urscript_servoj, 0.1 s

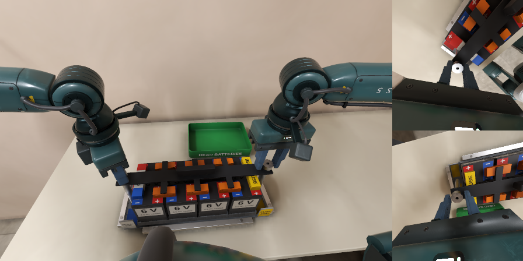R joints 112 62 -109 130 -81 85 69, 338 -228 147, -1 0 -100, 5 100 0, 33. L joints 113 36 -109 120 -77 77 10, 367 113 147, 0 0 -100, -93 -36 0, 25. Torso joints 351. Base. Head -10 42. Camera 111 -15 486, 73 -13 -67, -17 -98 0
servoj([1.9591, 1.0809, -1.8966, 2.2770, -1.4111, 1.4751, 1.2116]) # right
rq_move(179) # right
servoj([1.9658, 0.6314, -1.9073, 2.0955, -1.3401, 1.3371, 0.1794]) # left
rq_move(197) # left
set_torso([0.351])
set_base([0.000, 0.000, 0.0000])
set_head([-0.1752, 0.7332])

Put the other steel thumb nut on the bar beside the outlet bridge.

servoj([1.9536, 1.0853, -1.8901, 2.2766, -1.4106, 1.4754, 0.6926]) # right
servoj([1.9227, 0.6431, -1.8656, 2.0929, -1.3652, 1.3690, -0.3497]) # left
rq_move(255) # left
set_base([0.000, 0.000, -0.0001])
